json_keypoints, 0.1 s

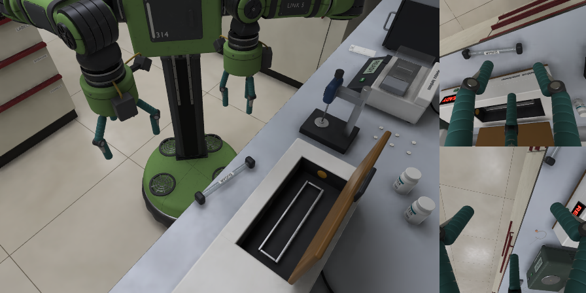R 554 -108 268, 0 0 -100, 0 100 0, 102. L 423 143 212, 13 0 -99, -79 61 -10, 60. Camera 974 23 720, -63 8 -77, 13 99 0
{"right": {"points": [553.3, -107.8, 388.3, 553.5, -168.9, 268.3, 553.5, -46.9, 268.3]}, "left": {"points": [407.6, 143.7, 331.0, 391.3, 167.6, 207.8, 454.5, 119.1, 216.1]}}

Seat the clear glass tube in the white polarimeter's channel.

{"right": {"points": [553.7, -108.1, 388.1, 553.8, -169.1, 268.1, 553.8, -47.1, 268.1]}, "left": {"points": [440.9, 130.2, 283.4, 424.1, 152.6, 160.8, 486.3, 111.4, 167.7]}}
